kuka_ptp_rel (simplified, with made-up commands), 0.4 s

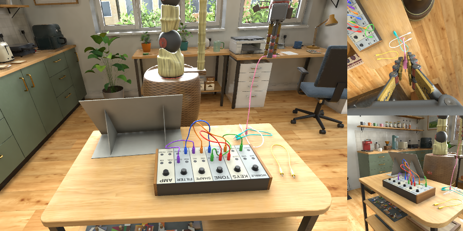R joints -49 4 22 90 0 64 -18, 384 413 402, 0 0 -100, -92 39 0, 10. Torso joints 246. Base. Camera 1210 -8 576, -88 1 -48, 3 100 -4

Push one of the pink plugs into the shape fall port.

PTP_REL {A1 -0.31, A2 -0.17, A3 -0.81, A4 -0.77, A5 -0.22, A6 1.67, A7 -2.74}
GRIP(6.8)
